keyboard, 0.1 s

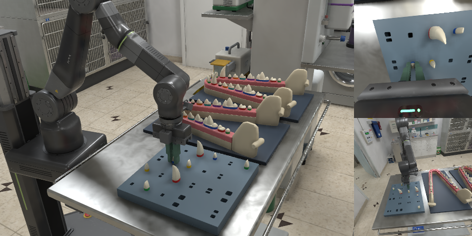R -37 589 886, 0 100 0, 86 0 -51, 11. Base. Camera 1494, -2 45 89, 100 5 0

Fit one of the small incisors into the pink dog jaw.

> r6 x11
